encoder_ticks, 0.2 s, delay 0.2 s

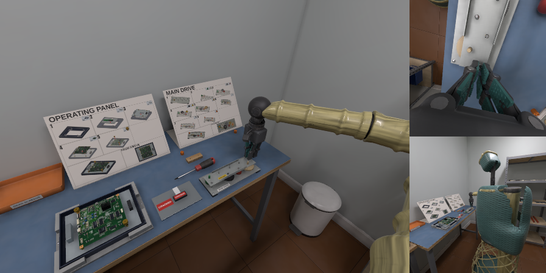R joints 104 72 73 110 93 85 -63, 663 -442 56, 0 0 -100, 98 19 0, 8. Torso joints 592. Base. Head -20 35. Camera 133 -31 607, 77 -27 -58, -33 -94 0
3228,2865,2882,3302,3105,3019,1326,8,592,0,0,2048,1826,2452

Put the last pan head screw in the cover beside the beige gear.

3228,2864,2881,3301,3105,3017,1324,23,592,0,0,2048,1826,2452
